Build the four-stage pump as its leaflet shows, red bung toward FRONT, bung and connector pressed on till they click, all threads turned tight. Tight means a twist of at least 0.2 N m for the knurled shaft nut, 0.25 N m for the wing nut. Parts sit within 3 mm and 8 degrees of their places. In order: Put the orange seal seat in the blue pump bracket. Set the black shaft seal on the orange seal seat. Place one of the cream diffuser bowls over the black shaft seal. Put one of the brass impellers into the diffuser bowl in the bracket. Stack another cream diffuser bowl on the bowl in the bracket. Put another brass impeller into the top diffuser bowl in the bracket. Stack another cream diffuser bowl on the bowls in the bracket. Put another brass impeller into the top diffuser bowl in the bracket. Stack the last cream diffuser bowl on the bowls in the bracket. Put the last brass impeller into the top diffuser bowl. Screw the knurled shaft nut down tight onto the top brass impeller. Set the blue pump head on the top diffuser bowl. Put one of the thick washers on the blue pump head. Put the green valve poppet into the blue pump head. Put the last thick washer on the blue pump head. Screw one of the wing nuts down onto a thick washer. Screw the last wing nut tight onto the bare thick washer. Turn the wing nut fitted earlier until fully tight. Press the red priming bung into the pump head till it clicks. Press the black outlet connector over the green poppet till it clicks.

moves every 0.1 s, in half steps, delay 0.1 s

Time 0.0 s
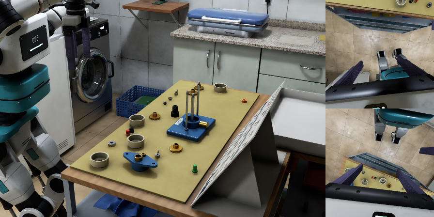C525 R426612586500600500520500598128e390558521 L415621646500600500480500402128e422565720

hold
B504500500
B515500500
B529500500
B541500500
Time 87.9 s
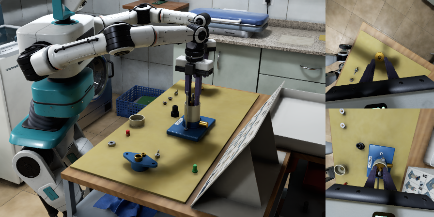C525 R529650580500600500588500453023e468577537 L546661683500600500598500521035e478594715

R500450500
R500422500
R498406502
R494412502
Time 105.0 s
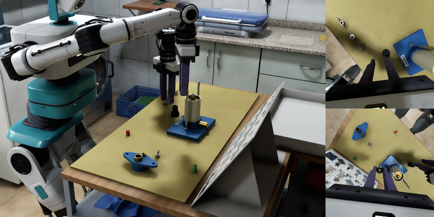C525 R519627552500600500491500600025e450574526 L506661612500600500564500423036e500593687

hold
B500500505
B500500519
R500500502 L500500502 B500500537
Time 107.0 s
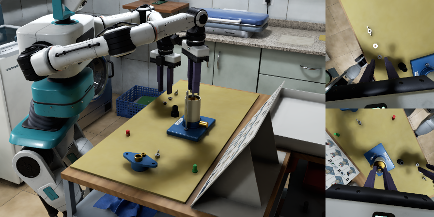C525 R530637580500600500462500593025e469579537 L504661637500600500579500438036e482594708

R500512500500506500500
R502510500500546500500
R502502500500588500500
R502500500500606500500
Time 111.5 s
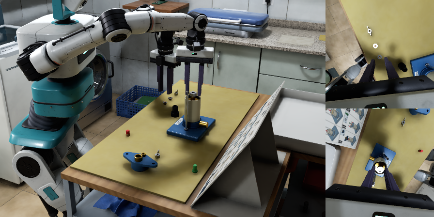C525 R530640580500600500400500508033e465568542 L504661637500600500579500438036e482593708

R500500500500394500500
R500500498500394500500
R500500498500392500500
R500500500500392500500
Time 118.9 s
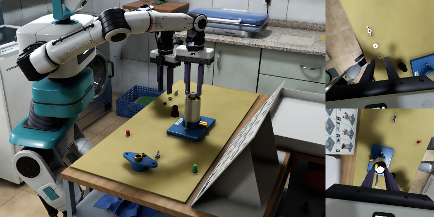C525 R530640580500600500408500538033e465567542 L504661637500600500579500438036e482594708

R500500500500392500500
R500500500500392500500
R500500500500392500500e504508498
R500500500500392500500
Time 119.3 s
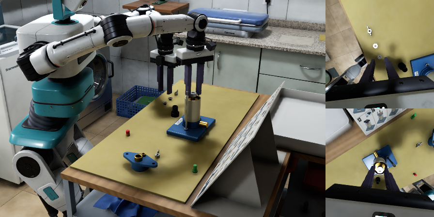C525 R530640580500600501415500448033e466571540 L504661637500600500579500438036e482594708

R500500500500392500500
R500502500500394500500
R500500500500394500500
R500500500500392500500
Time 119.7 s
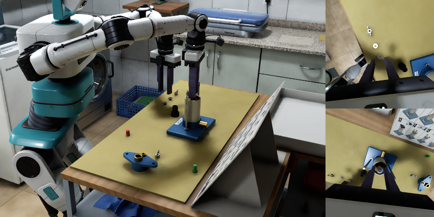C525 R530640580499600500481500402033e467573539 L504661637500600500579500438036e482594708

R500500500500392500500
R500500500500392500500
R500500500500392500500
R500500500500392500500
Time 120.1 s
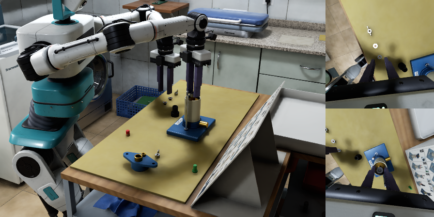C525 R530640580500600500560500420033e468576538 L504661637500600500579500438036e482594708

R500500500500394500500e500504496
R500502500500394500500
R500500500500392500500
R500500500500392500500
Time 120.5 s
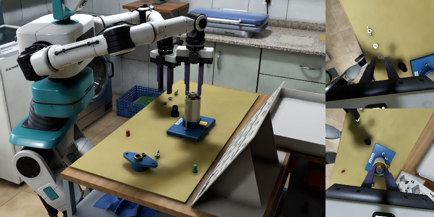C525 R530640580500600499600500491033e468577537 L504661637500600500579500438036e482593708

R502500500500392500500
R500500500500392502500
R500500500500392502500
R500500500500392500500
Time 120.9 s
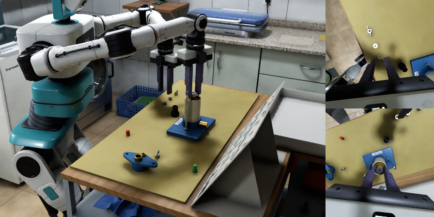C525 R530640580500600500574500568033e469580536 L504661637500600500579500438036e482593708

R500500500500394500500e498500498
R500500500500394500500
R500500500500392500500
R500502500500400500500
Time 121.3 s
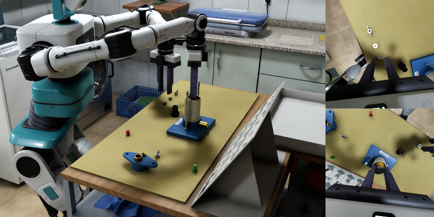C525 R530640580500600500500500600033e469581536 L504661637500600500579500438036e482594708

R500500500500438500500
hold
hold
R500500500500500500467
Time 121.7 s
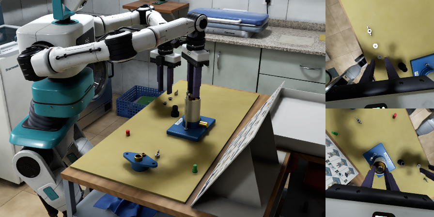C525 R530640580500600500462500593033e469582536 L504661637500600500579500438036e482593708

hold
hold
hold
R500500500500508500500
R500500500500548500500
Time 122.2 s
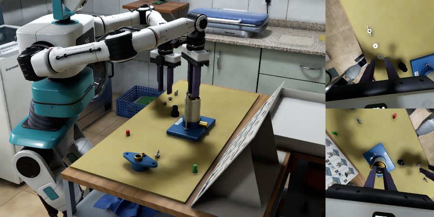C525 R530640580500600500462500593024e469582536 L504661637500600500579500438036e482593708

R500500500500588500500
R500500500500604500500
R500500500500606500500
R500500500500608500500
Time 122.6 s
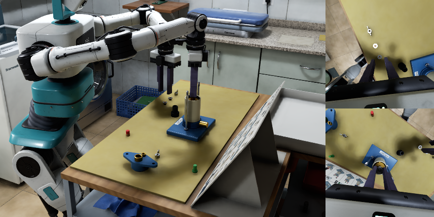C525 R530640580500600500517500598024e469581536 L504661637500600500579500438036e482593708

R500500500500608500500e498484506
R500500500500608500500
R500500500500608500500
R500500502500608500500
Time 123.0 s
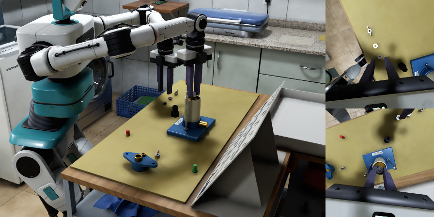C525 R530640580500600500585500553024e468579536 L504661637500600500579500438036e482594708

R500500502500608500500
R502500502500608500500
R502500502500608500500
R502500502500608500500
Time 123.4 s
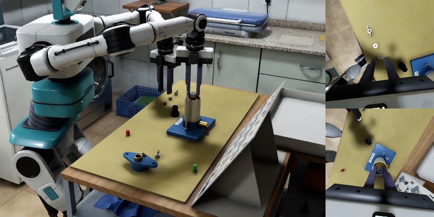C525 R529640580500600500596500473024e468577537 L504661636500600500579500438036e482594708

R502500502500608500500
R502500502500608500500
R502500500500608500500e496486506
R502500500500608500500
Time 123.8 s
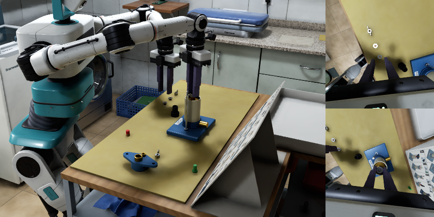C525 R529640580499600499544500410024e468576538 L504661637500600500579500438036e482594708

R502500500500608498500
R502500500500608498500
R502500500500608500500
R502500500500608500500
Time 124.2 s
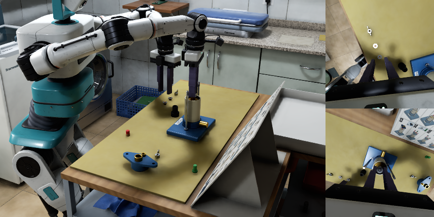C525 R529640580500600500463500407024e467573539 L504661637500600500579500438036e482594708

R502500500500608500500e494484508
R502500500500608500500
R502500500498608500500
R502500498498608500500
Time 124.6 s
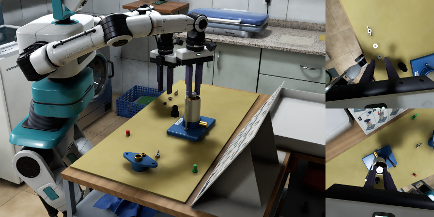C525 R529640580500600501406500465024e466570540 L504661637500600500579500438036e482594708

R502500498500608500500
R502500498500608500500
R502500498500600500510
R500500500498560500509
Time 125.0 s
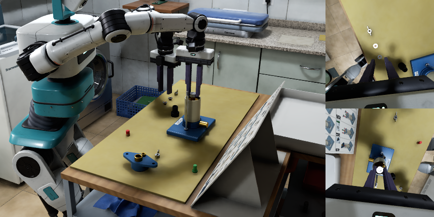C525 R530640580500600501411500546024e465567542 L504661637500600500579500438036e482594708

hold
hold
R500500498
hold
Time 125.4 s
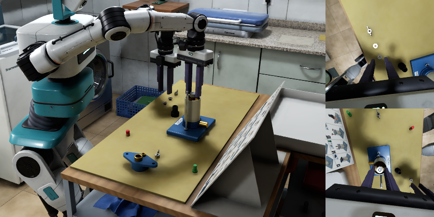C525 R530640580500600500426500568033e464566543 L504661637500600500579500438036e482594708

hold
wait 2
R500500500500454500500
R500500500500408500500
R500502500500394500500e504510492
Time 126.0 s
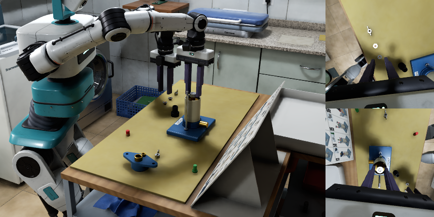C525 R530640580500600500412500547033e465567543 L504661637500600500579500438036e482594708

R500502500500392500500
R500500502500392500500
R500500500500392500500
R500500498500392500500
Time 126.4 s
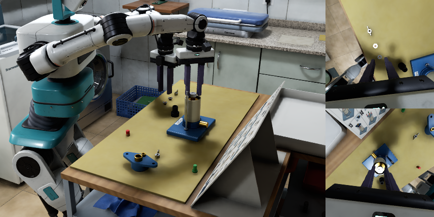C525 R530641580500600500406500467033e466570541 L504661637500600500579500438036e482594708

R500500500500392500500
R500500500500392500500
R500500500500394500500
R500500500500394500500e502506498
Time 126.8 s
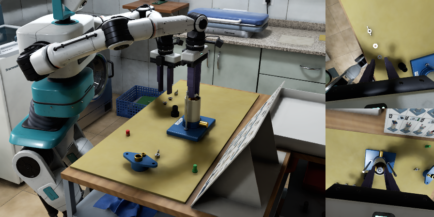C525 R530640580500600500452500412033e467573539 L504661637500600500579500438036e482594708

R500500500500392500500
R500498502500392500500
R500500500500392500500
R500502498500392500500
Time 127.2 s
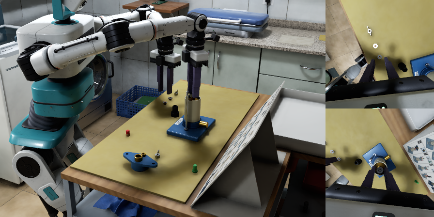C525 R530640580500600500543500410033e467575538 L504661637500600500579500438036e482594708

R500502500500394500500
R500500500500394500500
R500500500500392502500
R500500500500392502500
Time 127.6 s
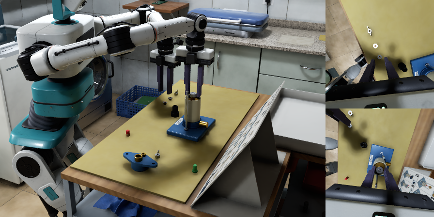C525 R530640580500600500596500470033e468578537 L504661637500600500579500438036e482594708

R500500502500392500500e500502498
R500500500500392500500
R500500500500392500500
R500502500500392500500
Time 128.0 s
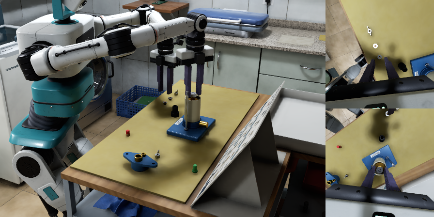C525 R530640580500600500586500551033e469579537 L504661637500600500579500438036e482593708

R500500500500394500500
R500498500500394500500
R500500500500392500500
R500500500500392500500
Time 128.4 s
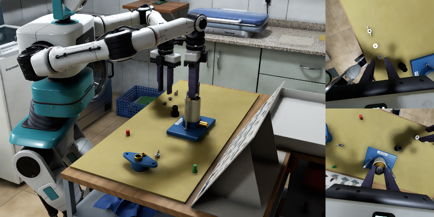C525 R530640580500600500520500598033e469581536 L504661637500600500579500438036e482593708

R500500500500400500500
R502500500500438500500
hold
hold
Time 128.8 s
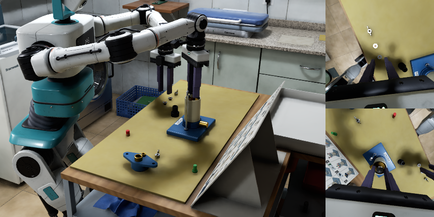C525 R530640580500600501463500593033e470583536 L504661637500600500579500438036e482593708

R498500500500500500467
hold
hold
hold
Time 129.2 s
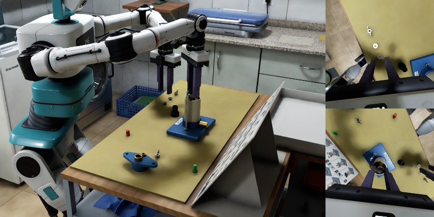C525 R530640580500600501462500592025e469583536 L504661637500600500579500438036e482593708

hold
hold
R500500500500508500500
R500500500500548500500
R500500500500588500500e500490504
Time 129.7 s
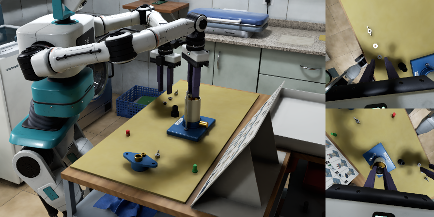C525 R530640580500600501469500595024e469583536 L504661637500600500579500438036e482593708

R500500500500604500500
R500500500500608500500
R500500500500608500500
R500500500500608500500
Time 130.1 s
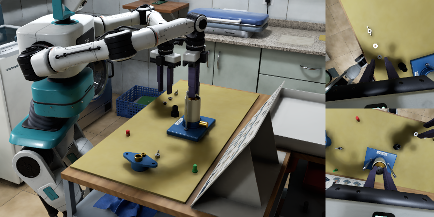C525 R530641580500600500547500588024e469581536 L504661637500600500579500438036e482594708

R500500500500608500500e498486506
R500500500500608500500
R502500500500608500500
R502500500500608500500
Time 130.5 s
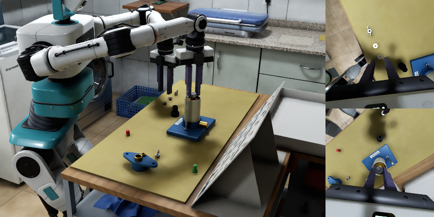C525 R530641580500600500597500524024e468579536 L504661637500600500579500438036e482594708

R502500500500608500500
R502500500500608500500
R502500500500608500500
R502500500500608500500
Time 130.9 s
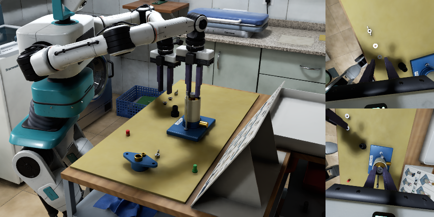C525 R529641580500600500583500444024e468577537 L504661637500600500579500438036e482594708

R502500500500608500500e496484506
R502500500500608500500
R502500500500608500500
R502500500500608500500
